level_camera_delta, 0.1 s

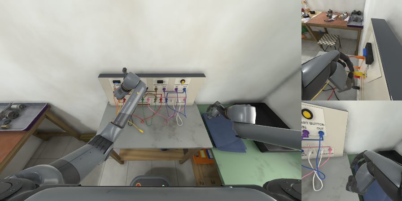R 353 528 350, -36 93 12, 56 11 82, 10, tips 18 28 108, 26 66 109, 6 44 75, -13 40 67. L -202 509 513, 0 81 58, 86 -30 42, 0, tips 15 -38 108, 24 -53 109, 6 -45 65, -14 -43 58. Base. Head 0 49. Camera 698, 0 75 66, 100 0 0

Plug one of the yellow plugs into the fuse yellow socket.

R500500500500500500501t500500500m500500500r500500500 L501500500500500500501t503492496i499508495m500500500r500500500 B500500500 E501500
